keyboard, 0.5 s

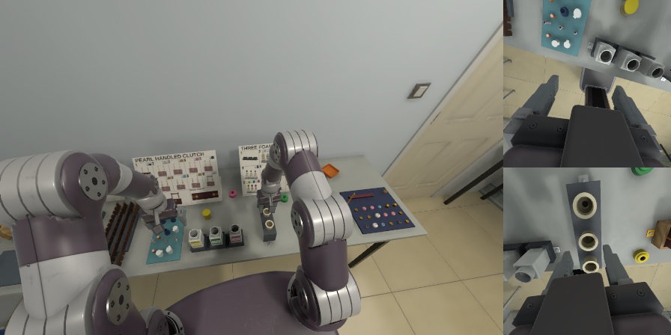R 73 750 452, -1 100 0, 98 1 22, 53. L -298 627 309, 0 100 0, 97 0 24, 94. Base. Camera 910, 0 73 69, 100 0 0

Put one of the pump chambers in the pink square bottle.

R> d3 f10 w7
